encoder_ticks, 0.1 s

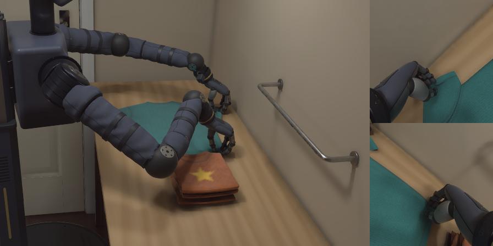R joints 51 41 -57 105 29 -82 61, 589 -201 16, 3 0 -100, 98 -17 3, 14, tips 15 31 124, 21 59 126, 4 61 125, -12 59 122, -28 62 109. L joints 76 19 -82 59 63 -49 23, 726 75 16, 3 -2 -100, -93 37 -3, 13, tips 15 -31 124, 21 -59 126, 4 -59 125, -12 -60 122, -28 -61 110. Torso joints 590. Camera -159 -1481 864, 38 80 -46, 92 -39 7
2629,2516,1399,3241,2383,1111,2747,14,15,31,124,21,59,126,4,61,125,-12,59,122,-28,62,109,2909,2262,1114,2714,2763,1490,2312,13,15,-31,124,21,-59,126,4,-59,125,-12,-60,122,-28,-61,110,590

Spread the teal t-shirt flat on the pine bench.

2623,2517,1396,3244,2377,1112,2751,5,15,36,124,21,53,125,4,57,125,-12,53,122,-28,57,109,2904,2267,1113,2722,2759,1492,2317,6,15,-34,124,21,-53,126,4,-54,125,-12,-55,122,-28,-55,110,589
